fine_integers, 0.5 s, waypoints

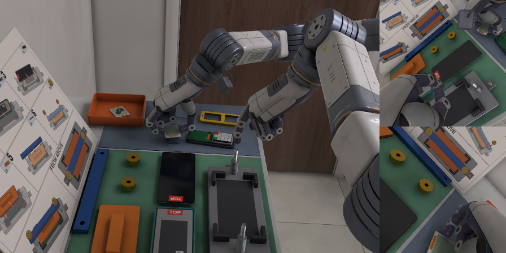R 631 -121 873, 0 -1 -100, 98 22 0, 17, tips 17 24 107, 18 68 107, 6 44 63, -10 42 57, -22 41 51. L 442 58 995, -19 0 -98, -98 0 19, 0, tips 33 -78 95, 29 -110 121, 5 -40 64, -10 -38 59, -22 -38 54. Camera 606 786 1497, -1 -83 -55, -100 -2 5
63091,-12146,87304,19606,24494,-139,1743,1728,2379,10712,1765,6800,10748,619,4442,6285,-1021,4172,5666,-2181,4148,5115,44205,5760,99460,21192,-21143,-2027,0,3276,-7813,9453,2903,-10953,12148,503,-3976,6362,-976,-3796,5898,-2225,-3766,5430

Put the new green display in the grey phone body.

57903,-13130,87316,6585,30738,23,253,1781,3359,10340,1866,5900,10448,620,4462,6262,-1059,4203,5649,-2149,4162,5069,44236,5765,99470,21198,-21144,-2035,0,3275,-7808,9449,2900,-10970,12142,506,-3985,6410,-1000,-3805,5929,-2210,-3771,5426
